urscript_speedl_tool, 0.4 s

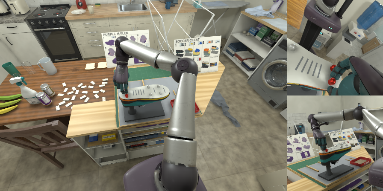R -101 537 514, -1 100 0, -8 0 -100, 22, tips 16 28 125, 24 64 126, 7 65 126, -10 40 66, -21 39 60. Base. Camera 770, 0 76 65, 100 0 0

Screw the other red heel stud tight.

speedl(in_tool([-0.001, 0.000, 0.001, 0.00, 0.00, 0.00]), a=5)
rq_move(216)
set_thumb([-0.002, 0.016, 0.000])
set_index([0.000, -0.015, 0.000])
set_middle([0.000, -0.015, 0.000])
set_ring([0.000, 0.000, 0.000])
set_little([0.000, 0.000, 0.000])
set_base([0.000, 0.000, 0.000])
